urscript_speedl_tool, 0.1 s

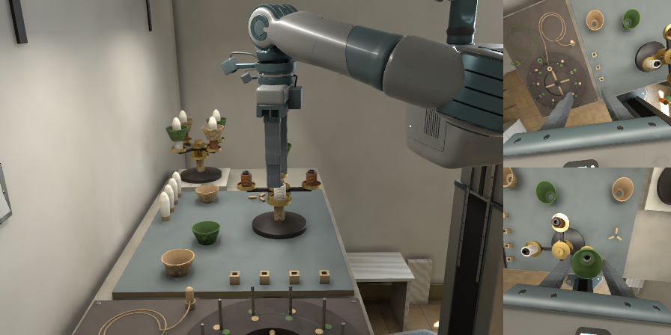R 64 339 1203, 0 100 0, 10 0 100, 74. L 39 269 774, 0 100 0, 20 0 98, 70. Base. Camera 564, -1 31 95, 100 3 0

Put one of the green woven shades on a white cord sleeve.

speedl(in_tool([0.001, 0.010, 0.031, 0.00, 0.00, 0.00]), a=5) # right
rq_move(115) # right
speedl(in_tool([0.000, 0.000, 0.000, 0.00, 0.00, 0.00]), a=5) # left
rq_move(117) # left
set_base([0.000, 0.000, 0.00])
